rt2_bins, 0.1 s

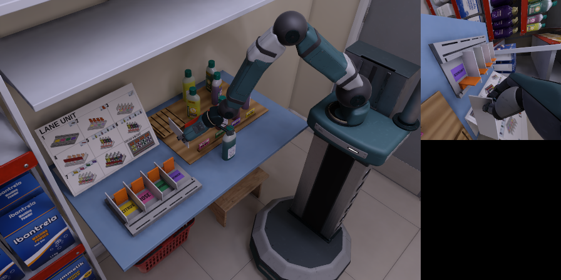R 466 -421 1021, -5 -64 -77, 100 -6 -1, 0, tips 16 42 123, 21 54 125, 5 54 125. Base. Camera 1068 343 2022, -48 -50 -72, -72 69 1

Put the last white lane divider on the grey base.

0 138 143 125 130 125 132 255 128 128 128 128 128 128 128 128 128 128 128 128
